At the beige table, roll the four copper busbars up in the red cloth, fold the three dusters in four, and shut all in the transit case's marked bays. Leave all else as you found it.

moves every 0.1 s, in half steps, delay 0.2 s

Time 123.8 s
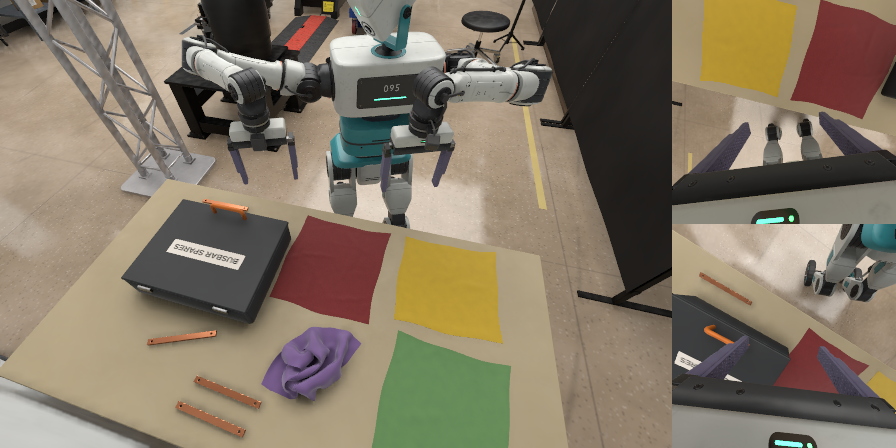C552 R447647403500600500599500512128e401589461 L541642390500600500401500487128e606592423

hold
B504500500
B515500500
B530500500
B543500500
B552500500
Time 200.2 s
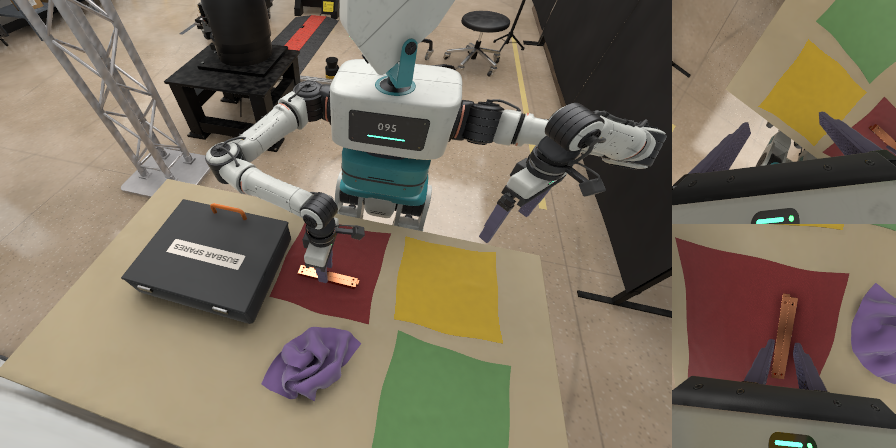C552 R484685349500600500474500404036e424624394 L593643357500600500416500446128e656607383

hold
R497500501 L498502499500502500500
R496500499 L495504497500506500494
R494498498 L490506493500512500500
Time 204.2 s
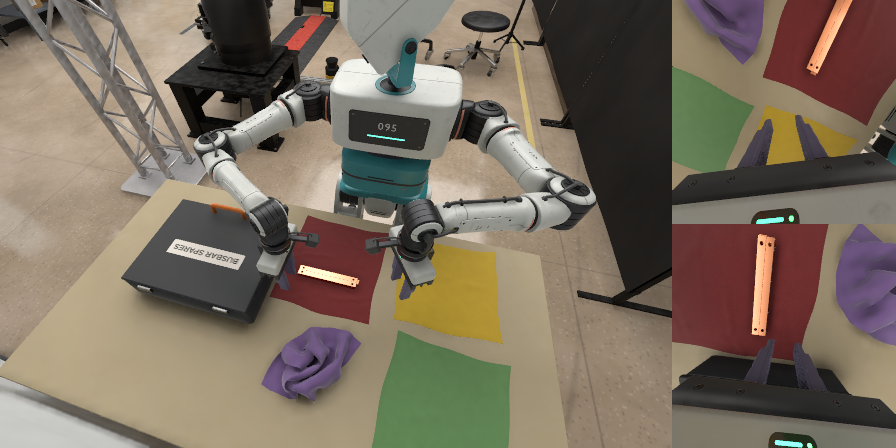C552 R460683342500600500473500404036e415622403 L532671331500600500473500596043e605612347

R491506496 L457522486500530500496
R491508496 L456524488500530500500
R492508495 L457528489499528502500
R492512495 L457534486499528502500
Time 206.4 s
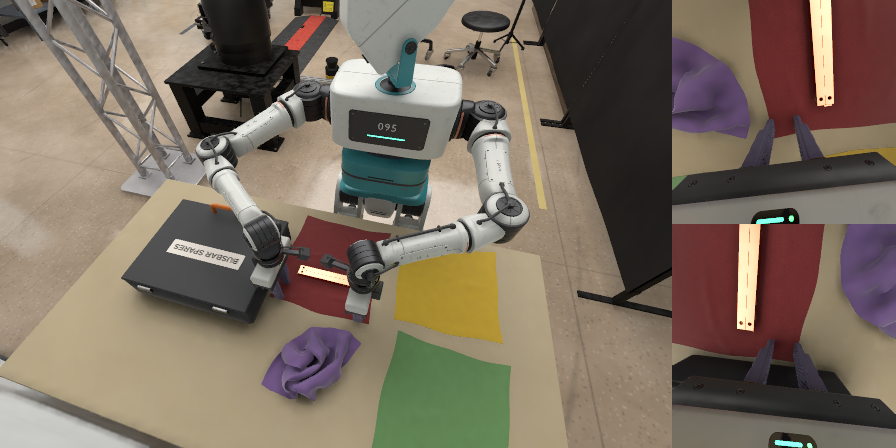C552 R455693340500600500473500404036e415626404 L508693324500600500527500596036e579623347

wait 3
L500502500
R500502500 L500506500
R500504500 L500510500
R500504500 L500510500
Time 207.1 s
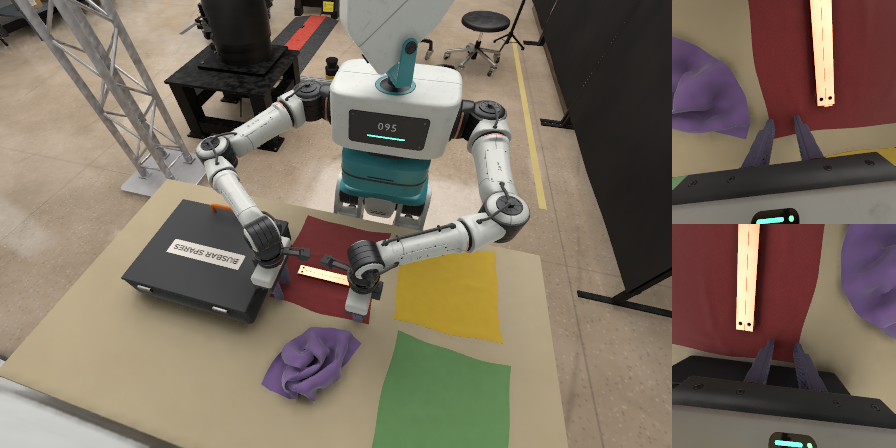C552 R455693340500600500473500404036e415626404 L508693324500600500527500596036e579622347

R500504500 L500512500
R500506500
L500510500
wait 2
L500508500
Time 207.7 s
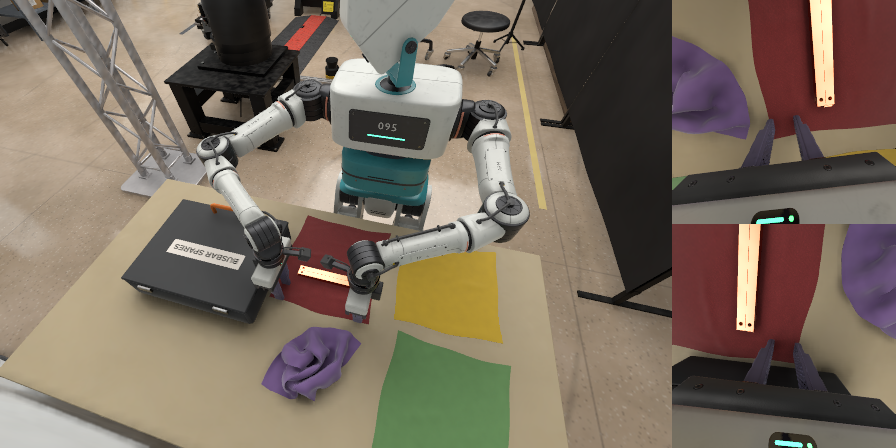C552 R455693340500600500473500404036e415626404 L507693324500600500527500596036e579623347

R500508500
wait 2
R500506500502500501495 L500508500500500500496
hold
L500510500
hold
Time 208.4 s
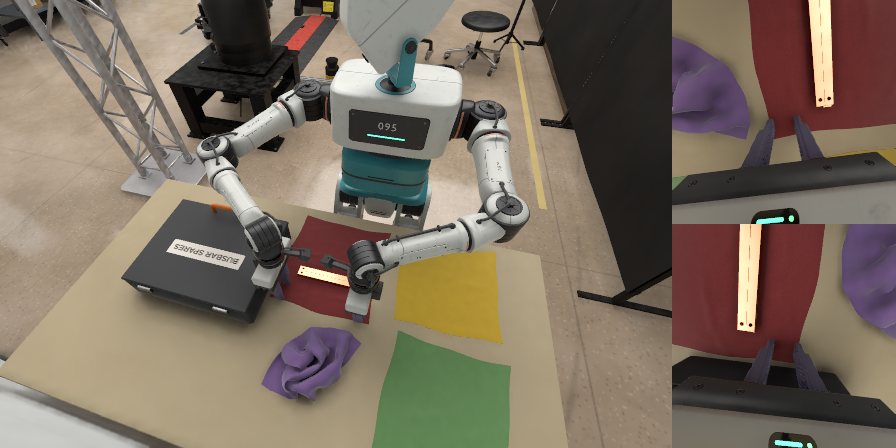C552 R455693340499600500473500404036e415626403 L508693324500600500527500596036e579623347

hold
L500508500
R499508502501500498496 L502508501500500500496
R501508503
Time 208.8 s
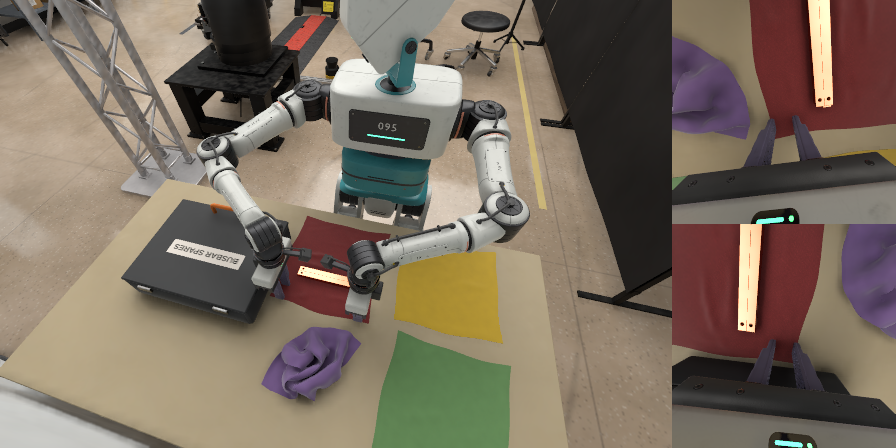C552 R455693340499600500473500404031e415626403 L507693324500600500527500596032e579623347

R499506504502500501496 L501510503500500500496
R499506504 L502510504
R499508504500500500496 L502508504501500498496
R501508506 L503510507
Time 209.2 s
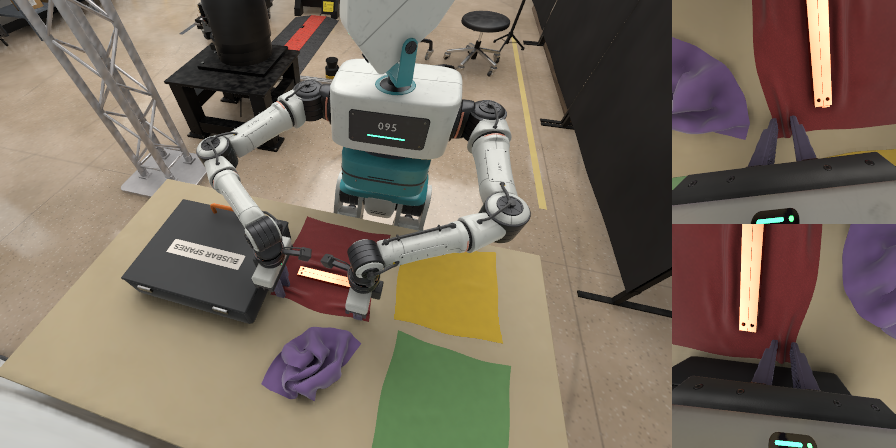C552 R455693340500600500473500404024e415626404 L507693324500600499527501596024e579623347

R500508507503500499496 L504508505500500500496
R500508507 L504508505
R501508506502500501496 L502510504501500498496
R501508506 L501510506
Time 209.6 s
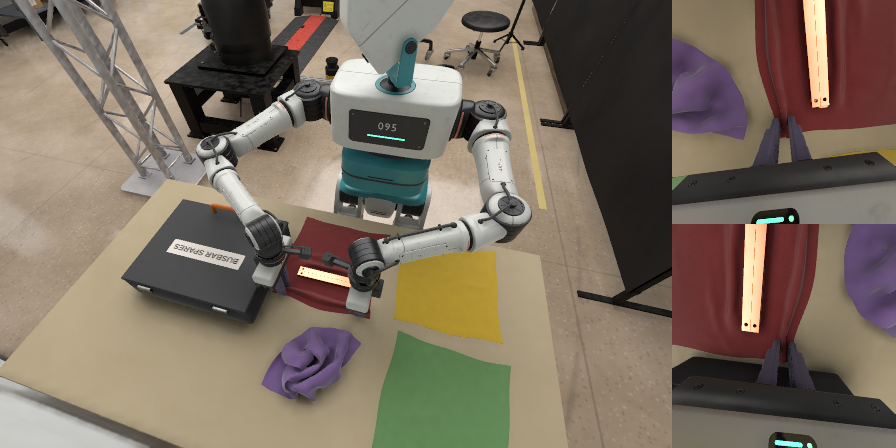C552 R455693341500600500473500404016e415627404 L508693325499600499527501596016e580623347

R498508506501500498496 L501510506501500498496
R498508506 L504510505
R500508507502500501500 L504510505
R500508507 L503510507
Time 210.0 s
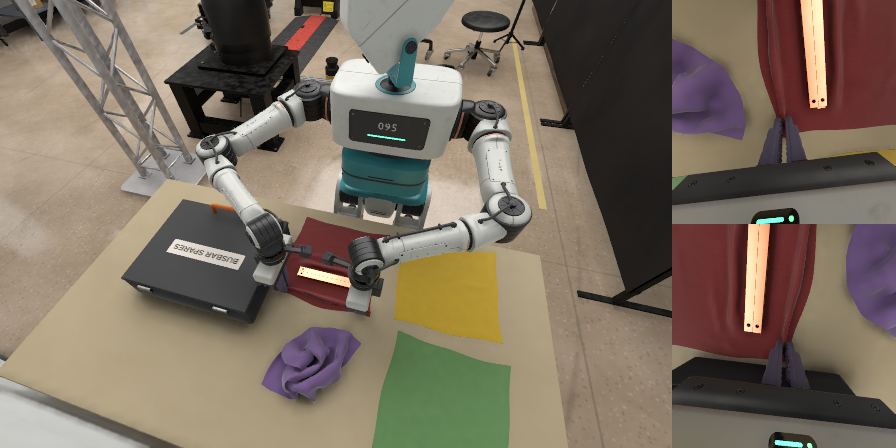C552 R455693342500600499473500404007e414627405 L508693326500600499527501596007e580623347

R502508508 L503510509
R502506508 L503510509
R500506507 L503510507
hold
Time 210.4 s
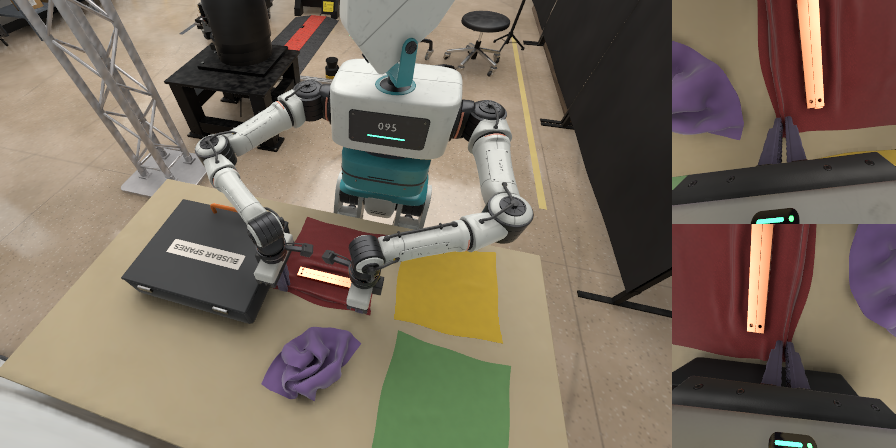C552 R456693343500600499473499404007e414627405 L508693327500600499527501596007e581623347

hold
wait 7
R501504503 L502508504
R501502503 L502506504
R501498503500498500500 L502502504500502500500
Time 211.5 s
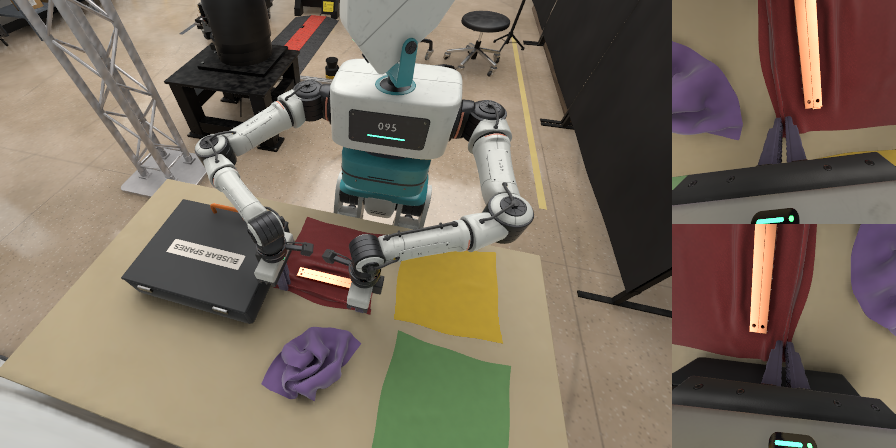C552 R456693343500600500473500404007e414627405 L508693327500600499527501596007e581623346

R501492503 L502496504
R499486504497500501500 L503488507497500501500
R501482506494500501500 L503482507494500501500
R502482508492500502500 L502482508493500503500
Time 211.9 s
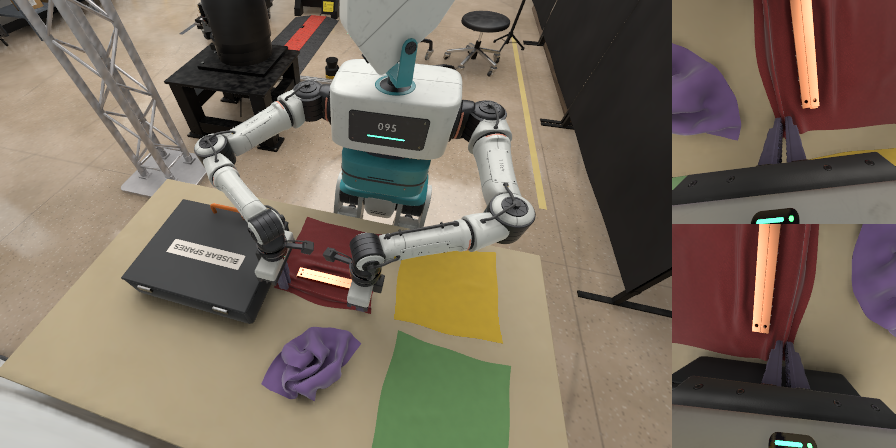C552 R456692344500600499473499404007e413626406 L509693328500600499527501596007e582623346

R503482509492500502500 L502484511491500503500
R502484511489500502500 L502484511489500502500
R502486511488500504500 L504486512489500502500
R504488512488500504500 L504488512488500504500
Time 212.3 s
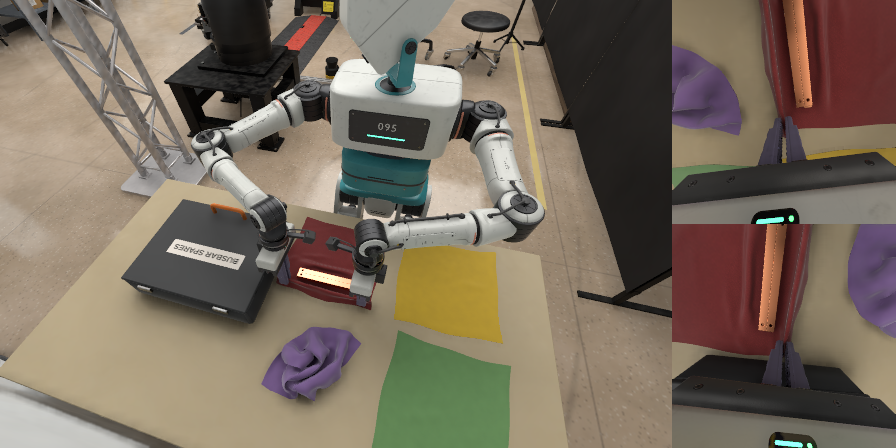C552 R457688346498600493473493404007e411625409 L509689330498600492527508596007e585621346

R504490512488500504500 L506490513488500504500
R503492514488500504500 L505490515486500503500
R503492514486500503500 L503492514486500503500
R501496513486500503500 L503496514486500503500
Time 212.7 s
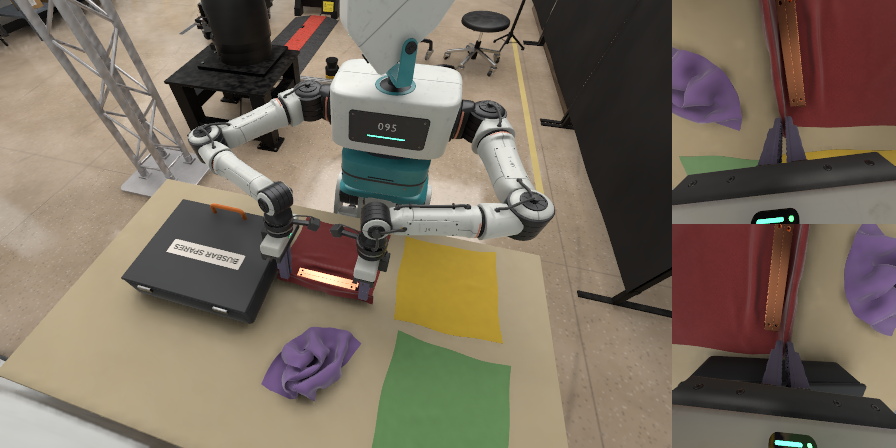C552 R457686348495598483474482405007e408624413 L510686333495598483527518595007e589619346

R502500511486500503500 L505500515486500503500
R502502511485500505500 L505502515486500503500
R503502514485500505500 L505502515485500505500
R503502514486500503500 L503502514485500505500
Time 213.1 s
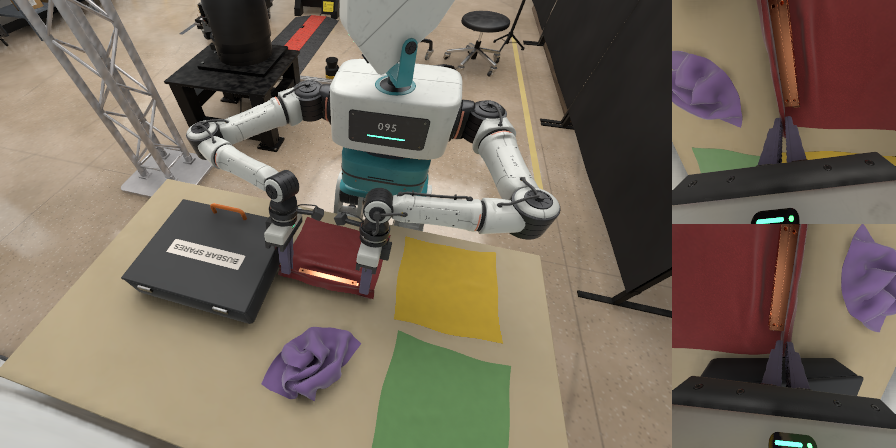C552 R458685351492596472475471408007e405624417 L511685336492596472526529592007e591618346

R504504512486500503500 L504504512486500503500e503494499
R501506513487500506500 L504506512486500503500
R503508514487500506500 L503506514486500503500
R502508511488500504500 L502508511489500502500
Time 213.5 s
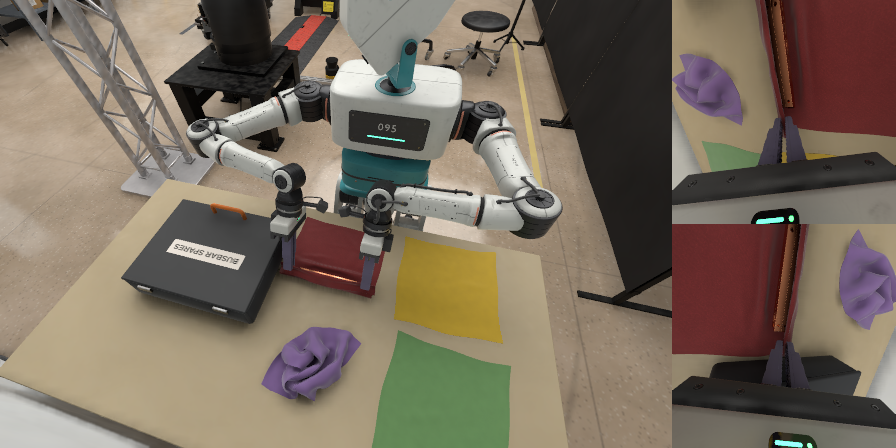C552 R459685354490592462475461411007e403626422 L512686339489592462525539589007e592617346

R502508508492500502500 L502508508491500503500
R503506507494500501500 L503506507494500501500
L502504504496500499500
R501502503497500501500
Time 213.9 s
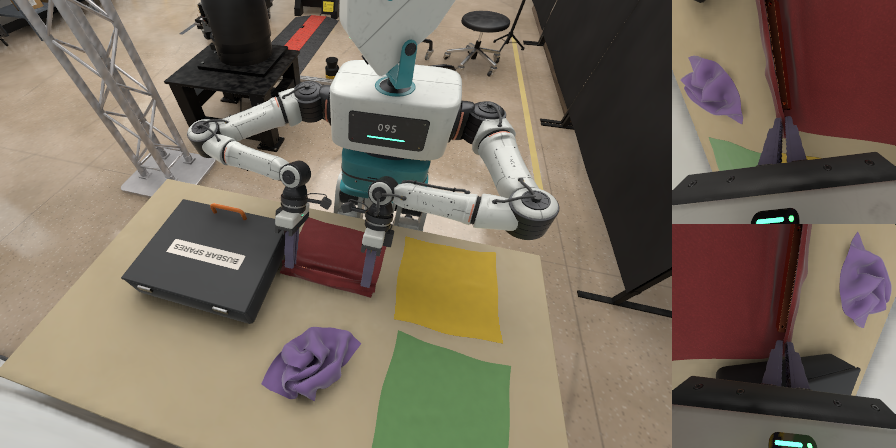C552 R459687356487588454477452415007e403628424 L512688342486587453524549584007e591618346

hold
hold
hold
L501502503
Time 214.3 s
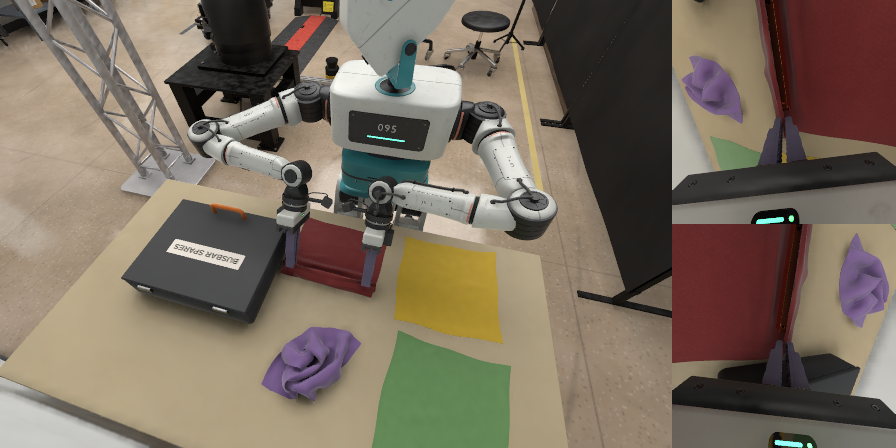C552 R459688357487587452477450416007e402628425 L513688342487587452524550584007e590618346

R501502503
R501502506 L501502506
R502502508500500500518 L502502508500500500518
R502500511 L503500509
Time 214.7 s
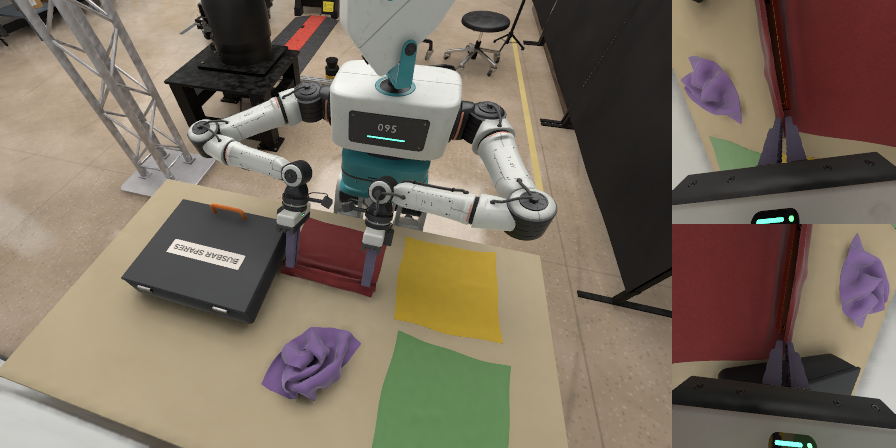C552 R460688357487587452477450416007e402628425 L513688342487587452524550584007e590619346

R504500512503500499522 L505498510502500501522
R503500514506500499500 L505498515506500499500
R505498518507500497523 L504500519507500497500
R506498520509500497500 L504500519509500497500
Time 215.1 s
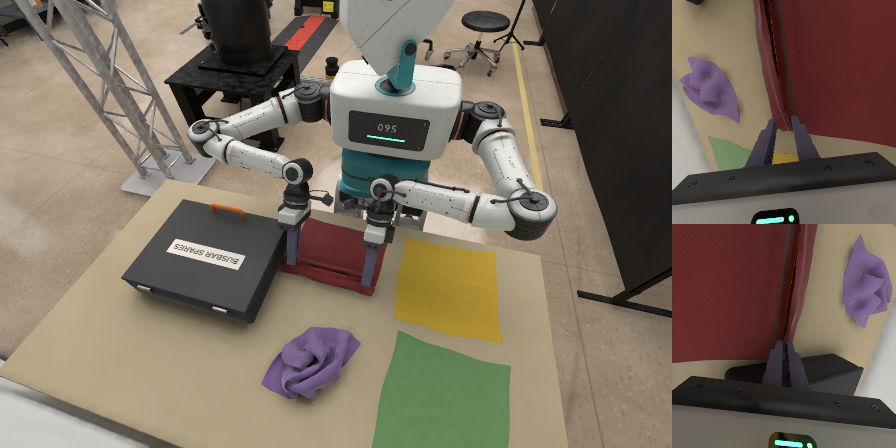C552 R460688359487588453477452416013e402628425 L514688345486587453524549584029e590619346

R506500520514500497500e502488494 L505500522514500497500
R506498520517500497500e503486492 L506498520517500497500
R506496520517500497500e503490492 L506498520518500495500
R504494519518500495500e502490494 L504496519518500495500
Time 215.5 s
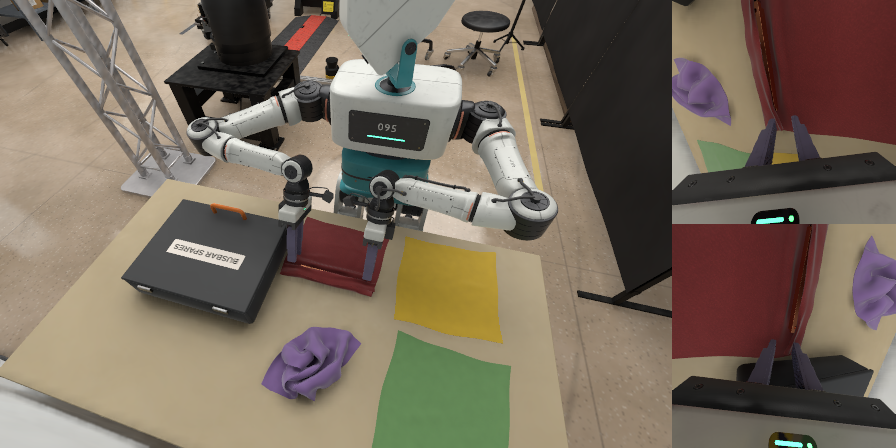C552 R461688363489591460476458412030e402627425 L514688349488591459525542587029e591619346

R505494518518500495500 L506492516518500495500
R505492515517500497500 L506490513518500495500
R504488512517500497500 L504488512515500495503
R502486511515500495500 L504486512514500497500
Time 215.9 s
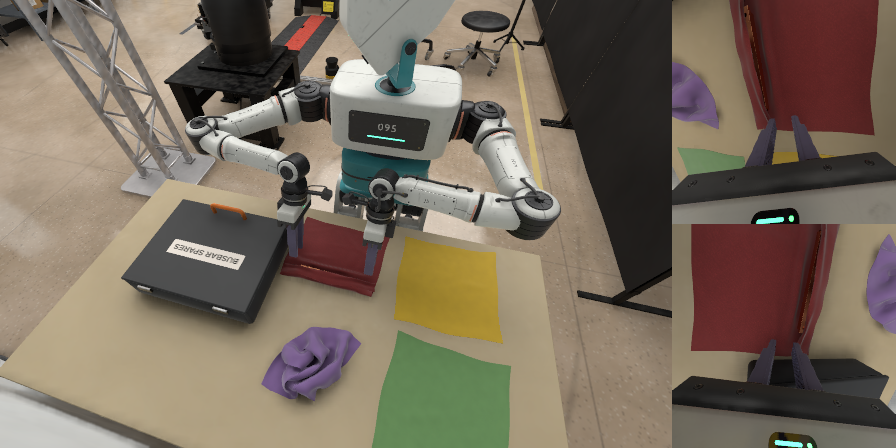C552 R463686368493596473474472407030e402625424 L516687353493596474526527592029e591618346

R502486511512500496500 L502486511512500496500
R502486508509500497500 L502486508509500497500
R501488506508500498500 L500488507508500498500
R501492503506500499500 L501492503506500499500
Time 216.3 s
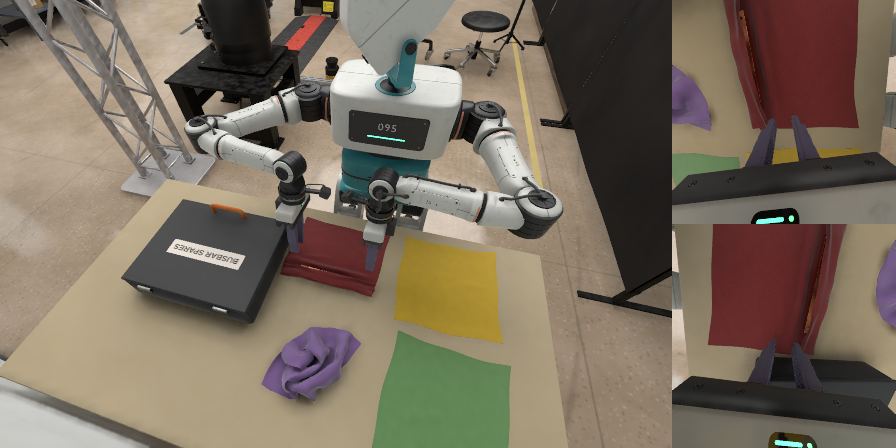C552 R463683371496599484474483405030e403623422 L516684356495599484527517595032e592617346

R502494501503500499500 L502496501503500499500
hold
hold
L500500500
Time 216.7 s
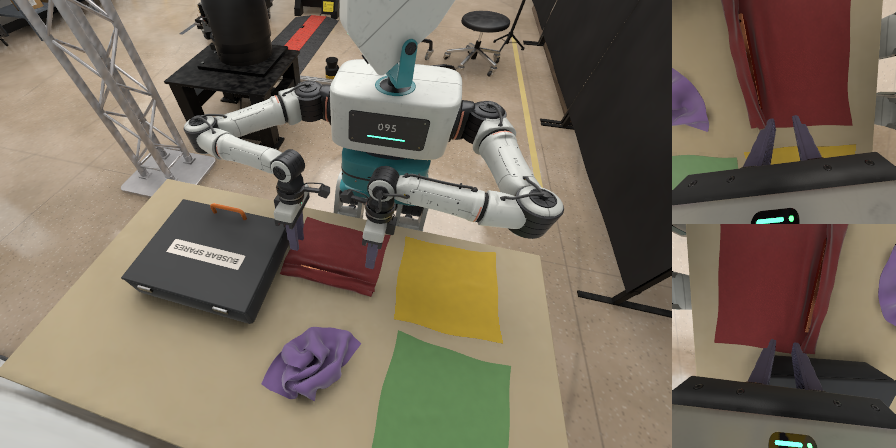C552 R464681371497599487474487404030e403622421 L517682357496599487527513595032e592617346

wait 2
R500502500
Re499492502 L500502500e498490499
Re502486501 Le498484499
R499502502e501482503 Le500486500
Re501480503 Le500486500
Re501480503 Le500484500
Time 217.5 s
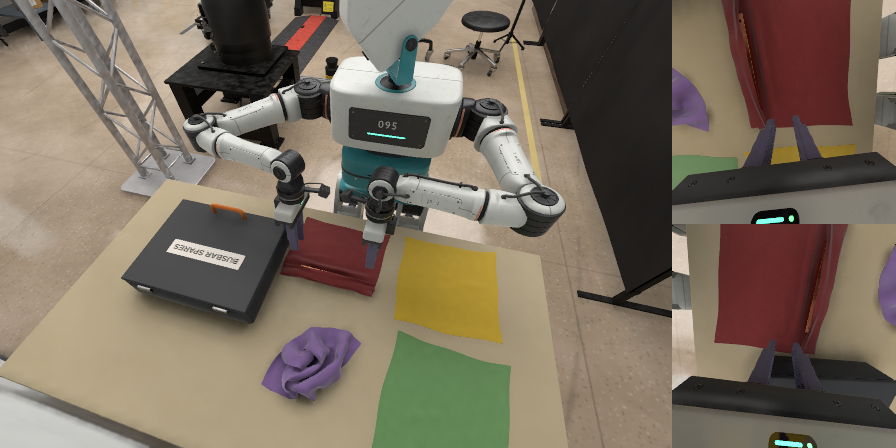C552 R463681371497599487474487404030e403620421 L517682357496599487527514595032e592615346

Re501480503 Le499484502
R500500500e502480501 Le499484502
Re502480501 Le499484502
R500498500e502484501 L500500500e499488502
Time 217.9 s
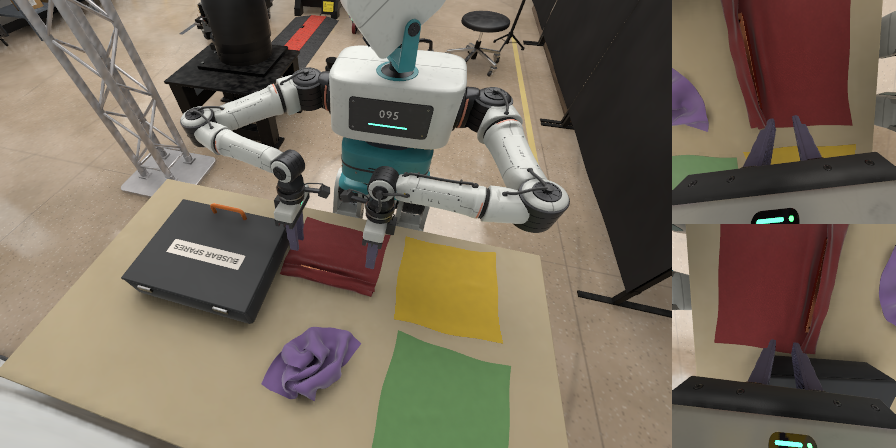C552 R463682371497599487474487404030e403616422 L517682357496599487527513595032e592612346

Re502490501 Le497488501
L500498500
hold
hold
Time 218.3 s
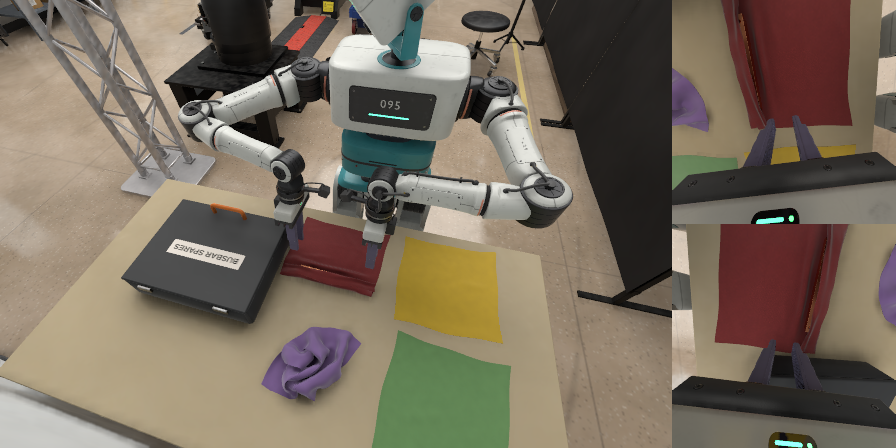C552 R463681371496599487474487404030e404612422 L517682357496599487527513595032e592609346

hold
hold
R503500507 L501500506501500498500
R506500513503500499500 L503500514503500499497
R508500524506500499500 L508500524504498501500
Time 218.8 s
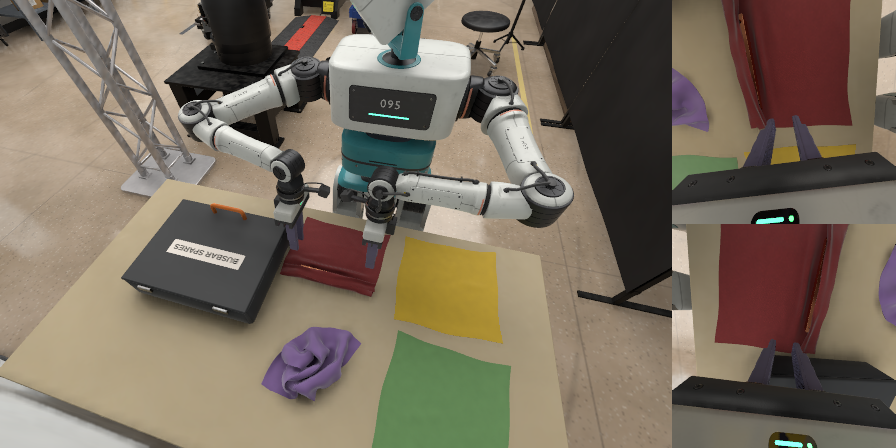C552 R463682371497599487474487404030e404612422 L517682357496599487527514595032e592608346

R511500534506500499497 L513500535506498499500
R514502545506500499500 L515502546507500497500
R517504551508500498495 L515502553509500497496
R519506555508500498500 L517504554509500497500
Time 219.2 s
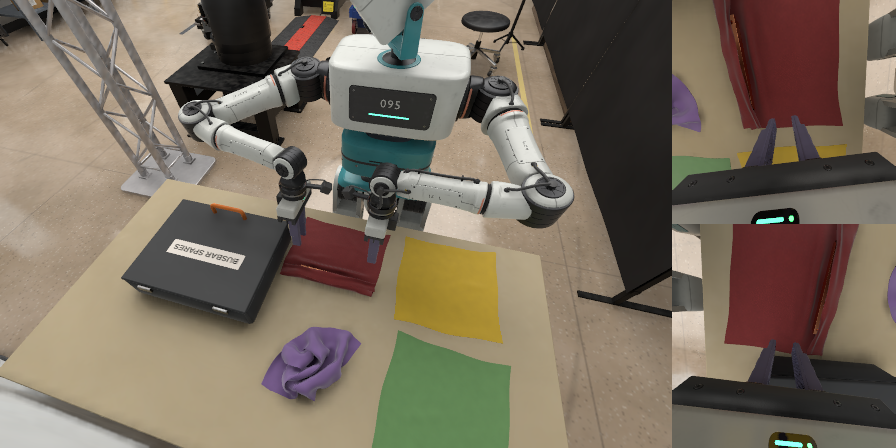C552 R465682375497599489474489404030e403613423 L518682360497599489526511596029e592609346

R519510555508500498500 L515508553507500497500
R515518553508500498500 L515516550507500497500
R514524548508500498500 L514524548508500498500
R513526539 L513528539
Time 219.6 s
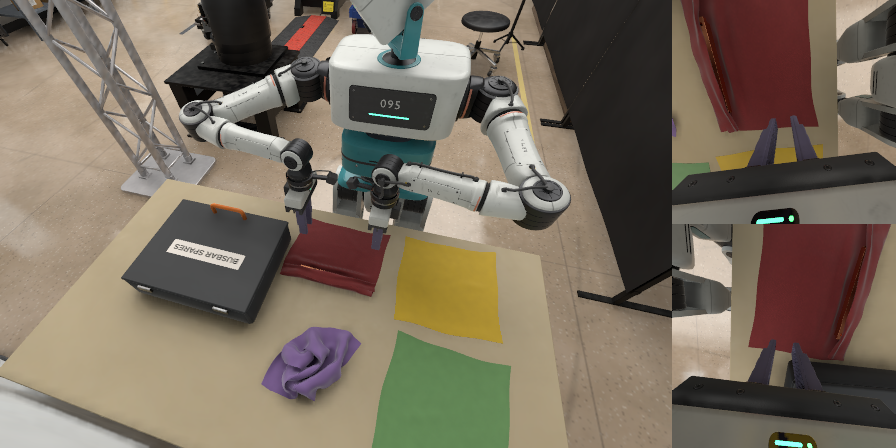C552 R469683388499600495473495404030e403614425 L522683373499600495527505596025e592611346

R511524531504500498500 L509526530503500499500
R507518522 L506518520503500499500
R502512511 L504512512
R501506506
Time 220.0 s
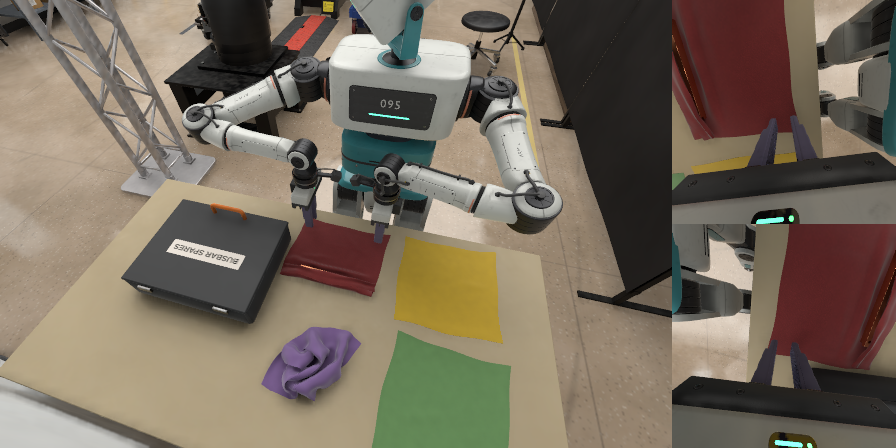C552 R472688397500600500473500404025e403617426 L525689382500600499526501596025e591616347

hold
hold
hold
R500506500 L500506500
R500512500 L500512500
